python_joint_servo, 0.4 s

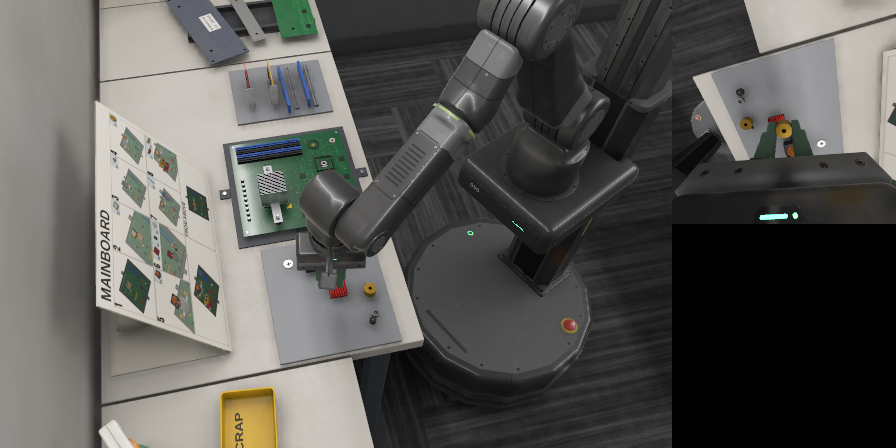R joints -5 43 77 0 59 -51, 608 -19 925, 0 0 -100, 82 -57 0, 20. Torso joints 449. Base. Camera 948 420 1882, -36 -45 -82, -79 61 1
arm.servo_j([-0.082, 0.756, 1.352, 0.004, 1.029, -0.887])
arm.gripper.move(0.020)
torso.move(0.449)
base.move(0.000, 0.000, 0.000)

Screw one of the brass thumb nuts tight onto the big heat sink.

arm.servo_j([0.074, 0.750, 1.347, 0.001, 1.042, -1.334])
arm.gripper.move(0.011)
